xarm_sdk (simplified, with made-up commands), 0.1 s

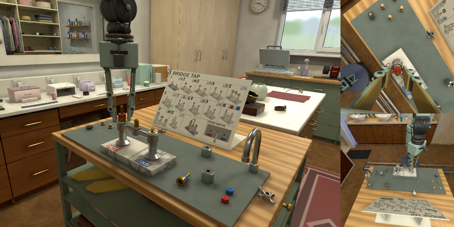R 806 -86 1014, 0 0 -100, 73 -68 0, 37. Camera 323 -681 1257, 75 59 -30, 63 -78 4
arm.set_servo_cartesian([806.0, -85.9, 1014.3, 179.9, 0.0, 47.1])
arm.set_gripper_position(178)

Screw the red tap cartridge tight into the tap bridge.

arm.set_servo_cartesian([806.0, -86.1, 1014.3, 179.9, 0.0, 67.6])
